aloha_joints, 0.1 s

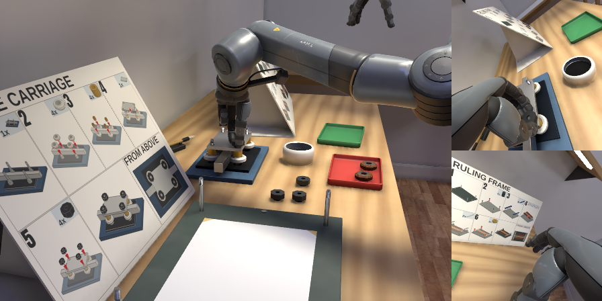R joints 38 53 -32 133 40 -98 62, 528 -145 294, 0 0 -100, 100 0 0, 96, tips 17 -13 122, 29 106 123, 6 107 125, -18 107 121. L joints 5 48 4 94 72 -72 -43, 535 418 80, 0 1 -100, -72 69 0, 18, tips 19 -30 123, 25 -66 125, 6 -63 124, -14 -43 56. Torso joints 702. Camera -95 1139 395, 64 -69 -34, -74 -68 0
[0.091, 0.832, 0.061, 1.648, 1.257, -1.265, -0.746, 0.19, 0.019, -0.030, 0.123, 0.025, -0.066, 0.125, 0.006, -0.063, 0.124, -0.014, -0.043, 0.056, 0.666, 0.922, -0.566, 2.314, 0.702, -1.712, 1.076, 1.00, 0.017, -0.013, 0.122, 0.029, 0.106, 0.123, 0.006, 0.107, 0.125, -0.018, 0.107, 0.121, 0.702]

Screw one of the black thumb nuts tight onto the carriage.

[0.097, 0.836, 0.057, 1.645, 1.263, -1.277, -0.747, 0.05, 0.018, -0.033, 0.122, 0.025, -0.064, 0.124, 0.006, -0.062, 0.123, -0.013, -0.043, 0.056, 0.666, 0.923, -0.566, 2.315, 0.702, -1.712, 1.076, 1.00, 0.017, -0.013, 0.122, 0.029, 0.106, 0.124, 0.006, 0.107, 0.125, -0.018, 0.107, 0.121, 0.702]
